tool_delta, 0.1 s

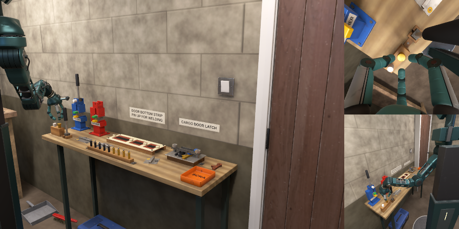R -772 449 1844, 14 99 1, -47 7 -88, 36, tips 0 -26 153, 23 13 153, -23 13 153. Base. Camera 577, 0 23 97, 100 1 0

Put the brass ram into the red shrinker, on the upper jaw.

R499500505500500500501t500500500i500500500m500500500 B500500500
